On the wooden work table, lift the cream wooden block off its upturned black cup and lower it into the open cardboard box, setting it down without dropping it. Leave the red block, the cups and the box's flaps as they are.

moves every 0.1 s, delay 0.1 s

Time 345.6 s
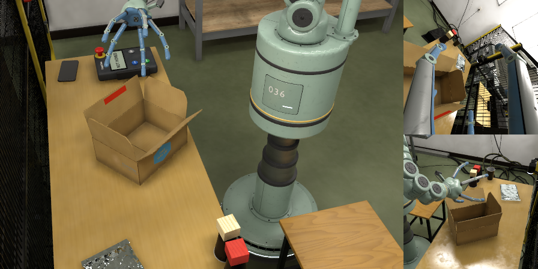C542 R452670527502536407401489493182t500400692i595469692m559581692r441581692l405469692e488606596

hold
R502501494502499500500t500506500i494502500m497495500r503495500l506502500
R506503483506498500500t500512500i489504500m493491500r507491500l511504500
R512504471510496500500t500511500i489503500m493491500r507491500l511503500
R517505463512495501500t500508500i490503500m494491500r506491500l510503500
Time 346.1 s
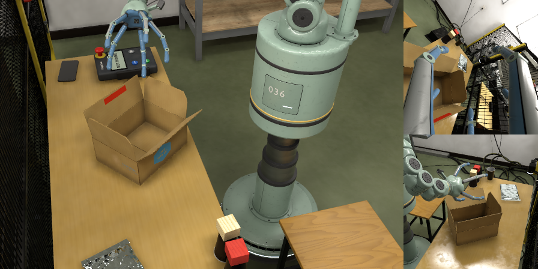C542 R454671522504541409401489491168t500410692i585472692m553573692r447573692l415472692e487603593

R520506460513494502500t500505500i490503500m494491500r506491500l510503500
R523508458513494501500t500505500i490503500m494491500r506491500l510503500
R524508457511495501500t500506500i490503500m494491500r506491500l510503500
R523508457510495502500t500508500i490503500m494491500r506491500l510503500
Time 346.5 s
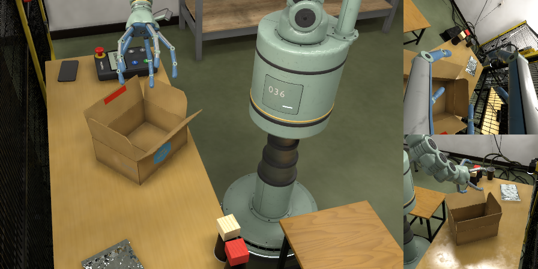C542 R464675506510557418402490481143t500418692i573476692m545562692r455562692l427476692e489592575

R524508458509496501500t500508500i490503500m494491500r507491500l511503500
R525508458507496501500t500509500i489503500m493491500r507491500l511503500
R525509458506496501500t500509500i489503500m493491500r507491500l511504500e510491452
R525511458506496501500t500509500i496501500m497496500r503496500l504501500
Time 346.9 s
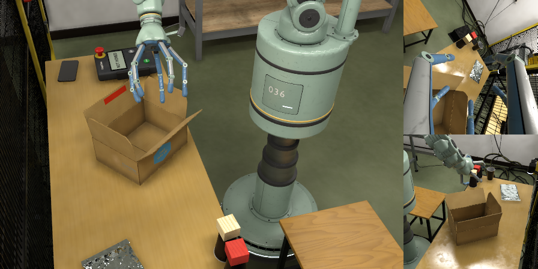C542 R475679488513566426404490474116t500430692i559481692m536550692r464550692l441481692e493585555

R525512459506497501500t500509500i496501500m498497500r502497500l504501500
R525510459506497501500t500510500
R525511459506497501500t500502499i491503499m494492499r506492499l509503499
R527512458505497501500t500513499i477508497m486480497r514480497l523508497
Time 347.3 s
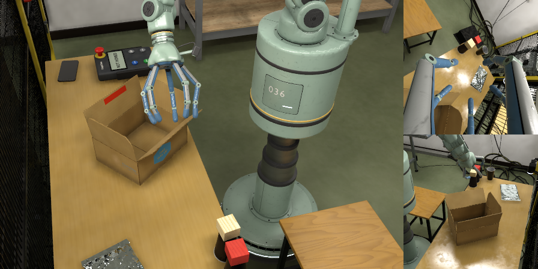C542 R487686468516573434406492468098t500442692i552483691m532544691r468544691l449483691e499583531

R526513460505497502500t500504500i497501500m498498500r502498500l503501500
R526513460505497502500t500499500i510497501m506509501r494509501l490497501
R525515460505498503500
R527516461504497503500e521506456
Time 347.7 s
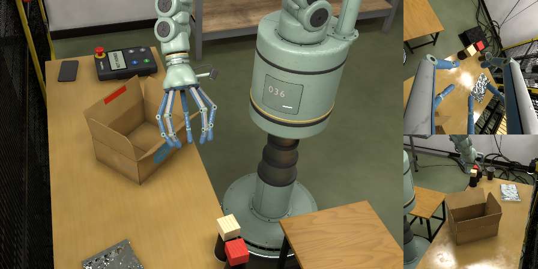C542 R497691453517578439407492464093t500445691i550484692m531542692r469542692l450484692e504584517

R527517462505497503500e521508456
R526519462505498504500e523509458
R525520463504498504500e525511459
R523523466505498505500e524513461
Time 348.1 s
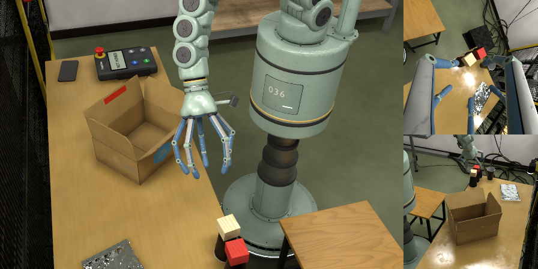C542 R509700437516583446409490459099t500444691i553483692m533545692r467545691l447483692e513587499

R519524470504498505500e521516465
R516523475504499505500e519516469
R511521483503500505500
R508518487502500504500
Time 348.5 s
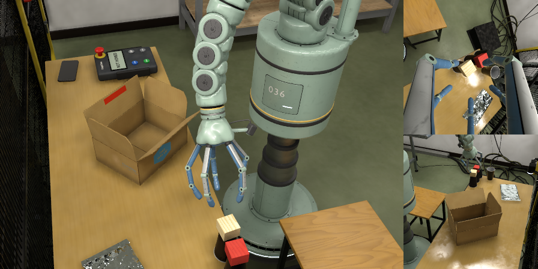C542 R517711425511587452411487455099t500444691i553483692m533545692r467545691l447483692e524595480

R504512493502500503500
R501505497
hold
hold
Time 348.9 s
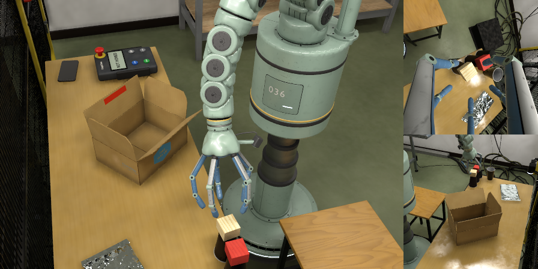C542 R518714423509588454412486455099t500444691i553483692m533545692r467545691l447483692e526598478

R500501499t500501500i499500500l501500500
R502509497t500505500i495502500m497496500r503496500l505502500
R503519495
R502524493t500505500i495502500m497496500r503496500l505502500
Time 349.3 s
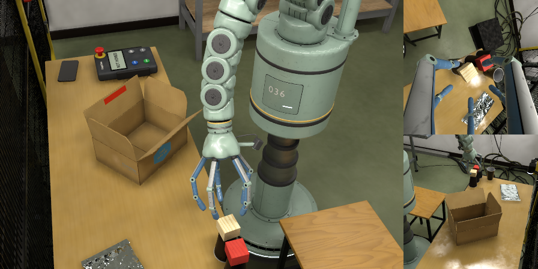C542 R518717423509588454412486455093t500447691i550484692m531543692r469543692l450484692e525599477

R501523493499501500500t500500501i499500500m500499500r500499500l501500500
R501520494t500505500i493502499m496494499r504494499l507502499
R500517495t500502500i498501500m499498500r501498500l502501500
R500513496t500504500i496501500m497496500r503496500l504501500
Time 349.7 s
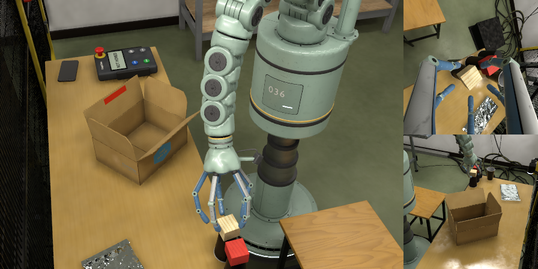C542 R519727419509588453411486456081t500452691i544486691m527538691r473538691l456486691e522609474

R501509498t500501500i501500500m500501500r500501500l499500500
R501504499i501500500
Rt500499500m501501500r499501500
R500500499
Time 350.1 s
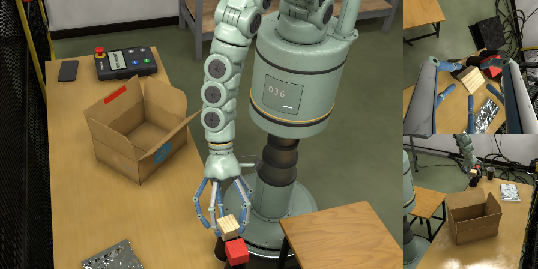C542 R519730419509588453412486456081t500453691i545486691m528538691r472538691l456486691e522612473

Rt500503500i498501500m499498500r501498500l502501500
Rt500505500i495501500m497496500r503496500l504501500
Rt500505500l504501500
Rt500505500i495501500m497496500r503496500l504501500
Rt500505500i495501500m497496500r503496500l504501500
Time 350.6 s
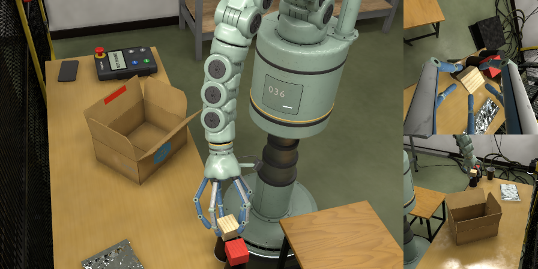C542 R519730419509588453411485456073t500458692i541487691m525535691r475535691l459487691e522612473

Rt500505500i495501500m497496500r503496500l504501500
Rt500505500i495501500m497496500r503496500l504501500
Rt500505500i495501500m497496500r503496500l504501500
Rt500505500i495501500m497496500r503496500l504501500
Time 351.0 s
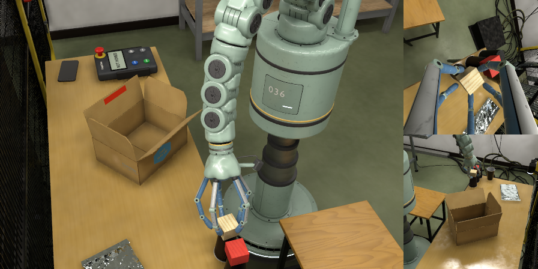C542 R519730419509588453411485456059t500465692i535489691m521529691r479529691l464488691e522612473

Rt500505500i495501500m497496500r503496500l504501500
Rt500505500i495501500m497496500r503496500l504501500
Rt500500499i501500500m500501500r503496500l499500500
Rt500499499i501500500r503496500l499500500
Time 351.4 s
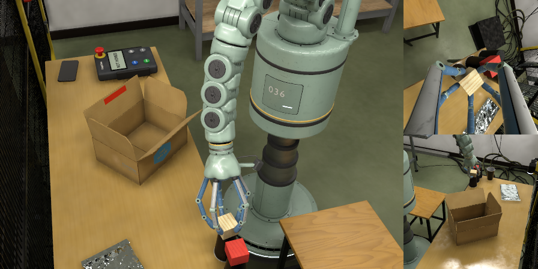C542 R519730419509588453411485456051t500469692i531490692m520527692r482525691l467489691e522612473

Rt500504499i496501499m498497499r501499499l503501499
Rt500510498i489504497m494491497r504495498l510503498
Rt500514497i484505496m490487496r507490496l515505496
Rt500514496i484505495m490486495r509487495l516505495
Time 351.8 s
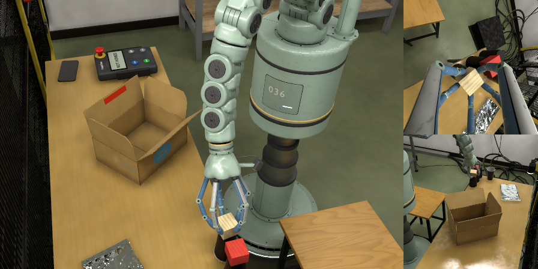C542 R519730419509588453411485456049t500469691i531490691m519526691r483523691l468490691e522612473

Rm491487496l515505496
Rr508488496
Rm493490497r507489496
hold
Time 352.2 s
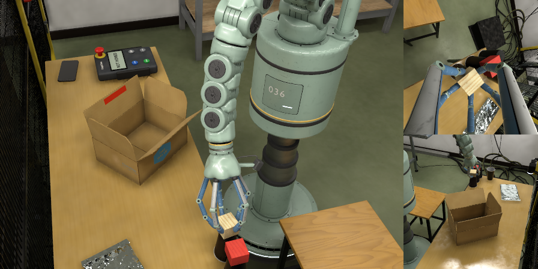C542 R519730419509588453411485456046t500469691i529491691m517524690r484522690l469490691e522612473

hold
R494497509501501500500
R487493519501503500500i485503496r507489496l514503496
R480488529501506500500i485503496r507489496l514503496
R476486535501509499500i485503496r506489496l514503496
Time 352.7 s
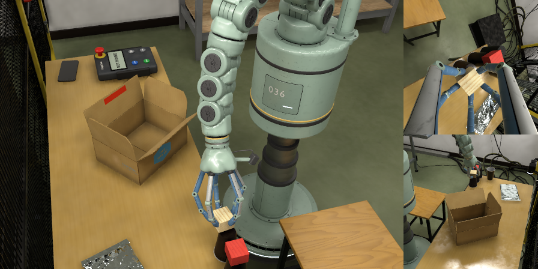C542 R514727426507588454409486460046t500469691i529491691m517524690r484522690l469490691e518608479

R471482538502511499500i485503496r506489496l514503496e486479530
R470480541503512500500i485503496r506489496l514503496e490476529
R470479542503514500500i485502496r506489496l514503496e493475528
R470476540503515499500i485502496m494490497r506488496l514503496e497473526
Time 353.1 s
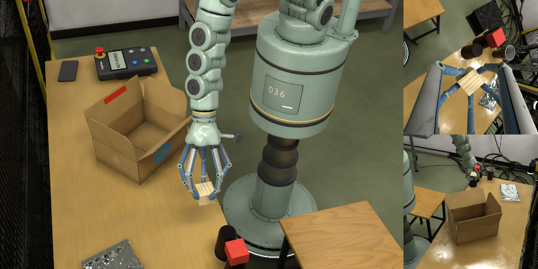C542 R503720440500589455404487474046t500469691i529491691m517524690r484522690l469490691e513601490

R471476540504515499500i485502496m494490497r506488496l514502496e502473521
R470475539504516499500i485502496m494490497r506488496l514502496e506474516
R469475539504516499500i485502496m494490497r505488496l515502496e509475512
R469476539504516500500i485502496m494490497r505488497l515502496e509478510
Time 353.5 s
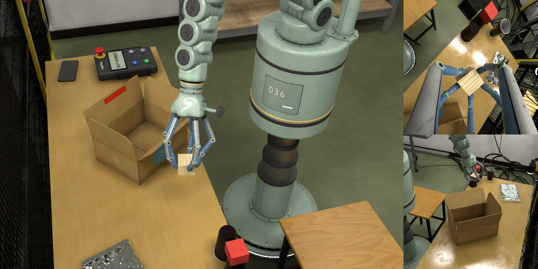C542 R490709457491591459401489496046t500469691i529491691m517524690r484522690l469490691e512590501

R470479536503515500500i485502496m494490497r505488497l515502496e507483509
R473484534503513499500i485502496m494490497r505488496l515502496
R477490528502510499500i485501496m494490497r505488496l515502496
R483494520501507500500i485501496m494490497r505488496l515502496
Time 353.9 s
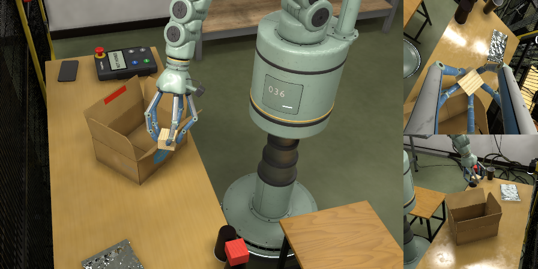C542 R478701472484592465402489516046t500469691i529491691m517524690r484522691l470490691e515582506

R490498511501504500500i485501496m495490498r505488497l515502496
Ri484501496m495490498r505488497l515502496
Ri484501496m495490497r505488496l515502496
Ri484501496m495490497r505488496l515502496
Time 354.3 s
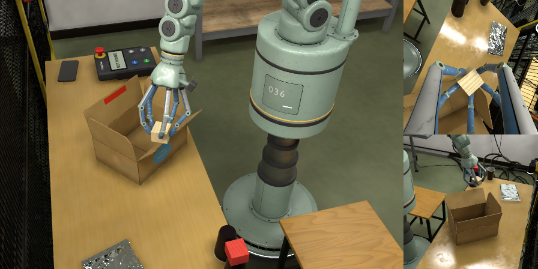C542 R474700476483593467403490521046t500469691i529491691m517524691r484522691l470490691e514582508

R498500502i484501496m495490497r505488496l515502496
R492500510500501500500i484501496m495491497r504488496l515502496
R485502519500503500500i484501496m495491497r504488496l516501496
R479508527500504500500i484501496m495491497r504488496l516501496
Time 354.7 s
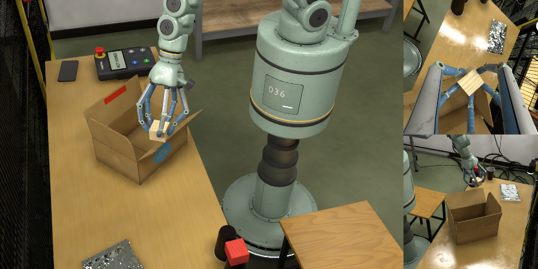C542 R471700480482593467403490523046t500469691i529491691m517524691r484522691l470490691e511582511

R477514532500505500500i484501496m495491498r504488496l516501496
R477521533500506500500i484500496m495491498r504488496l516501496
R480526531500505500500i484500496m495491498r504488497l516501496
R483530529500504500500i484500496m495491498r504488497l516501496e475525526
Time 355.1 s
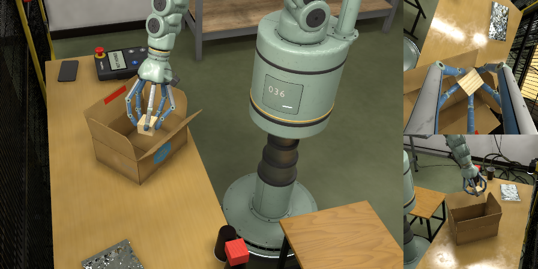C542 R462707492481593468405490529046t500469691i529491691m517524691r484522691l470490691e503586519

R484532527i484500496m495491498r504488497l516501496
R486535525i484500496m495491497r504488496l516501496
R486536522i484500496m496491497r504488496l516501496
R490537519i484500496m496491497r504488496l516501496
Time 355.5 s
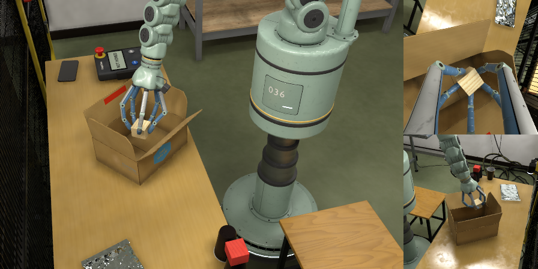C542 R455722503480593469406491532046t500469691i529491691m517524691r484522691l470490691e492598530

R493535516i484500496m496491498r504488496l516501496
R495533514i484500496m496491498r503488497l516501496
R495530511i484500496m496491498r503489497l516501496
R497527508i484500496m496491498r503489497l516501496
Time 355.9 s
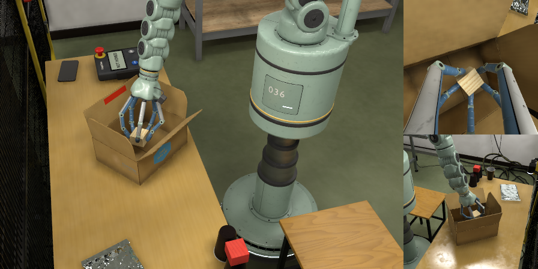C542 R452738511480593468406491531046t500469691i529491691m518524691r484522691l470490691e484615541

R498524506i484500496m496491498r503488496l516501496
R500522504i484500496m496491498r503488496l517501496
R500520503i484500496m496491498r503488497l517501496
R499515502i484500496m496491498r503488497l517500496
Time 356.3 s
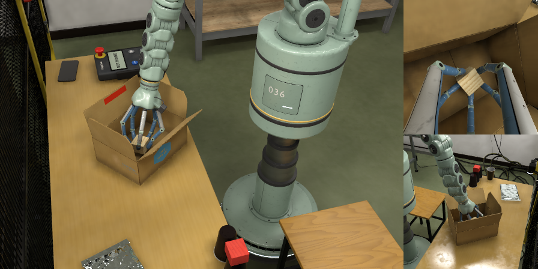C542 R452747513480593469406491532046t500469691i529491691m518524691r484522691l470490691e482623543

R499512502i484499496m496491498r503488497l517500496
R500509501i484499496m496491498r503488497l517500496
R501507500i484499496m497491498r503488497l517500496
Ri484499496m497491498r503488497l517500496
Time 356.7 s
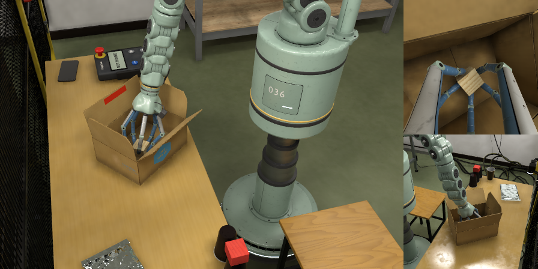C542 R452752513480593469406490532046t500469691i529491691m518524691r484522691l470490691e482628544

Ri484499495m497491497r503488496l517500495
Ri484500495m497491497r503488496l517500495
Ri484500496m497492498r503488497l517500496
Rt500511497i488500497m498494499r502491498l513500497
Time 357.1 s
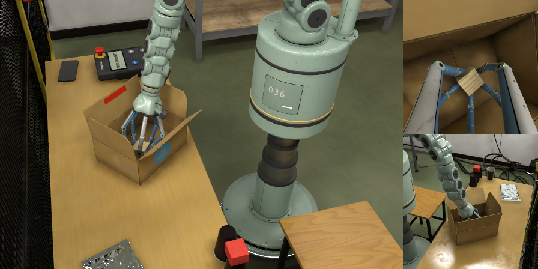C542 R452753513480593469406490532046t500469691i529491691m518524691r484522691l470490691e482629544

Rt500504499i496500499m499498500r501497499l504500499
R500499500t500499500i501500500m500501500r500501500l499500500
Rt500499500i501500500r499501500l499500500
R500499500t500499500i501500500m501502500r499501500l499500500
R500498500t500498500i502499500m501502500r499502500l498499500
Rt500495500i505498500m503505500r496506500l495498500
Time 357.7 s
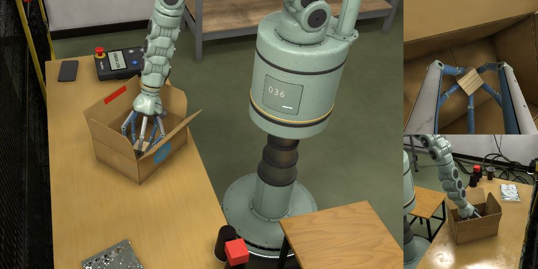C542 R452753513480593469406490532050t500467692i531490691m519526691r483524691l468490691e482629544

R500499500t500495500i506498500m503505500r495507500l494498500
R500499500i504499500l497499500
R500497500m501502500r498503500
R500495501
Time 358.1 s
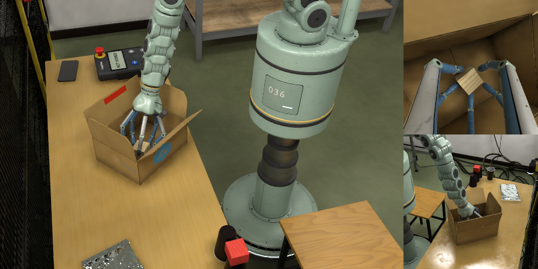C542 R452752513480593469406490532064t500461692i537488691m522531691r478531691l462488691e482628544

R500491501
R501484501
R501475501
R501467502500500500500
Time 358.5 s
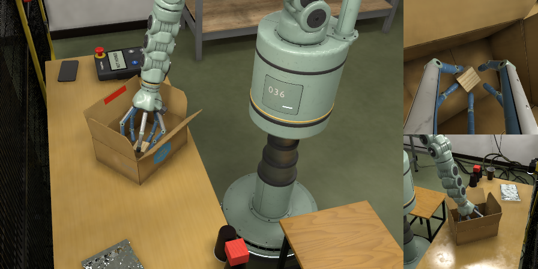C542 R452748514479593469406490532065t500461692i537488691m523531691r477532691l462488691e482624545

R502460503
R504455504e511457493
R503452506498500501500e514457501
R504453506495500502500e517461514
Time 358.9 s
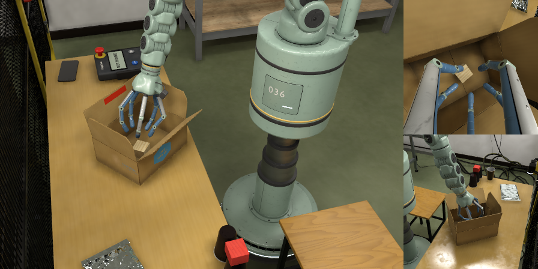C542 R453731515478592469406489532065t500461692i537488691m523531691r477532691l462488691e486608545

R504456507490499505500e519469533
R503458507486499508500e521480553
R504462508484500509500
R502463506485500509500
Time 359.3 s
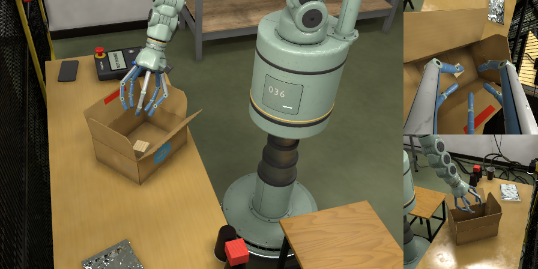C542 R454709516469584455407484534065t500461692i537488691m523531691r477532691l462488691e498595567

R503469504488499507500
R501475503491499505500
R500486503
hold
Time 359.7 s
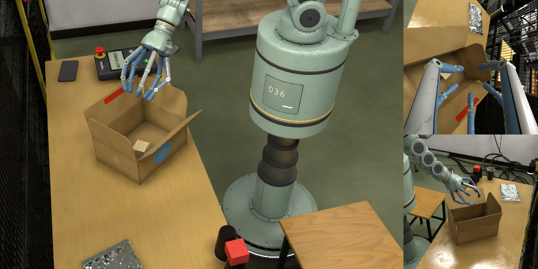C542 R454696517462573443409481537065t500461692i537488691m523531691r477532691l462488691e505593579

hold
hold
hold
hold
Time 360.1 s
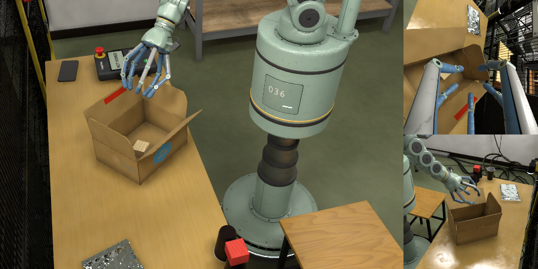C542 R454695518462572442409481537065t500461692i537488691m523531691r477532691l462488691e505593579

hold
hold
hold
hold
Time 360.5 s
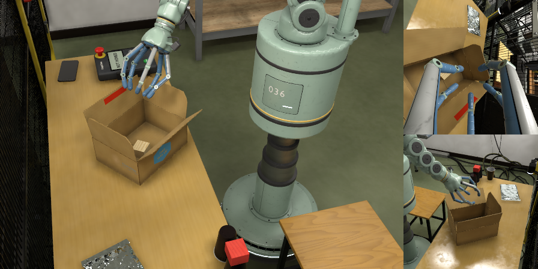C542 R454696517462572442409481537065t500461692i537488691m523531691r477532691l462488691e505593579

hold
hold
hold
hold
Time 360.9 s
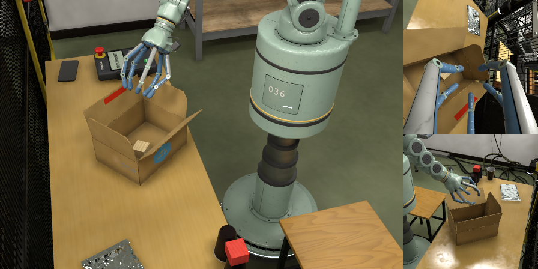C542 R454696517462572442409481537065t500461692i537488691m523531691r477532691l462488691e505593579

done
